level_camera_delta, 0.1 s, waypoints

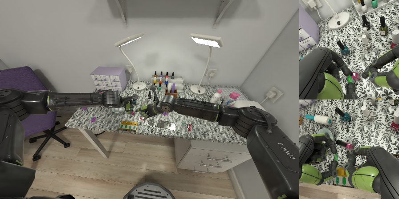R -82 465 372, -88 42 -24, 9 62 78, 0, tips 33 78 95, 29 110 122, 5 40 64, -10 37 59, -22 37 55. L -116 480 425, 21 98 1, 2 0 -100, 7, tips 17 -31 107, 18 -61 108, 6 -45 64, -10 -42 57, -22 -41 52. Base. Head 7 42. Camera 1330, 0 68 74, 100 0 0

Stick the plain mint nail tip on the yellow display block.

R492516488502493507500t500500500i500500500m500500500r500500500l500500500 L479525480500512507493t500498498i501505498m500500500r500500500l500500500 B500500500 E495497
